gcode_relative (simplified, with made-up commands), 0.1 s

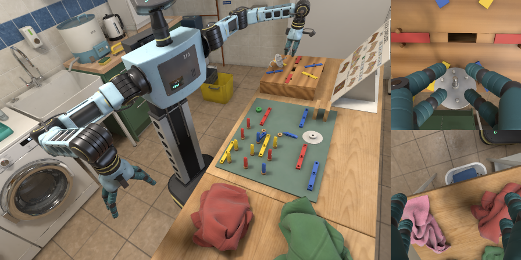R 361 -440 258, 0 0 -100, 0 100 0, 112, tips 19 -66 131, 19 66 131, -19 66 131, -19 -66 131. L 243 650 178, -14 -4 -99, 27 -96 0, 22, tips 19 19 131, 19 -19 131, -19 -19 131, -19 19 131. Base. Camera 796 -450 776, -62 40 -68, 67 71 -19

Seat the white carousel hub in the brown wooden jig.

T2 G91 G1 X-1.6 Y0.2 Z-5.3 A-0.7 B-0.2 C-0.3 S21.9
